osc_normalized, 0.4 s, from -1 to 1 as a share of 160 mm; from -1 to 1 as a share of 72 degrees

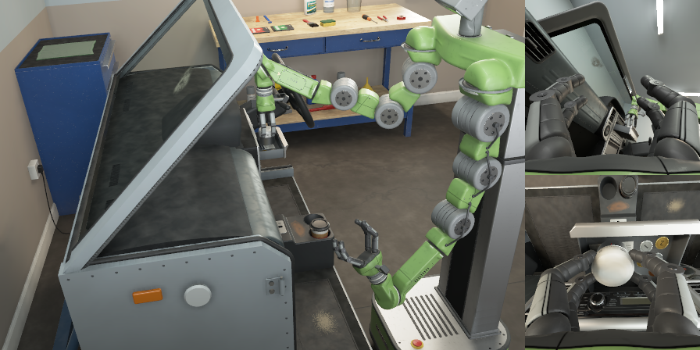R 593 -383 602, 0 0 -100, 0 100 0, 43, tips 19 -29 146, 18 30 146, -18 31 146, -18 -31 146. L 440 183 490, 46 -25 85, -85 -41 34, 80, tips 18 48 146, 18 -48 147, -18 -48 146, -18 48 146. Camera 869 1418 1429, -12 -86 -49, -98 17 -5

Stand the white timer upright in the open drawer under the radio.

[0.000, 0.002, -0.031, 0.000, 0.000, 0.000, 0.55, 0.000, 0.000, 0.000, 0.000, 0.000, 0.000, 0.000, 0.000, 0.000, 0.000, 0.000, 0.000, 0.000, 0.000, 0.000, 0.000, 0.000, 0.000, -0.26, 0.000, 0.000, 0.000, 0.000, 0.000, 0.000, 0.000, 0.000, 0.000, 0.000, 0.000, 0.000]
